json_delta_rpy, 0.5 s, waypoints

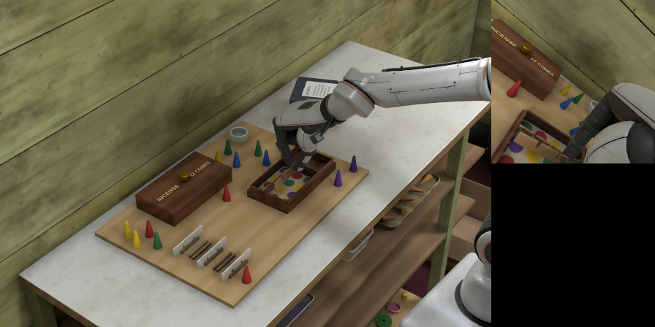R 552 76 83, 9 -8 -99, 100 2 9, 0, tips 21 57 177, 23 77 178, 9 63 91, -14 60 82, -31 58 74. Camera -393 1241 1182, 55 -59 -59, -74 -68 -2

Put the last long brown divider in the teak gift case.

{"arm": {"position": {"x": -2.2, "y": 0.7, "z": -8.6}, "rotation": {"roll": -1.1, "pitch": -1.1, "yaw": -1.9}, "thumb": {"thumb_x": 0.8, "thumb_y": 6.1, "thumb_z": -1.7}, "index": {"index_x": 0.8, "index_y": -5.4, "index_z": -1.7}, "middle": {"middle_x": 0.0, "middle_y": 0.0, "middle_z": -0.2}, "ring": {"ring_x": -0.1, "ring_y": 0.3, "ring_z": -0.3}, "little": {"little_x": 1.1, "little_y": -0.8, "little_z": 0.8}}}
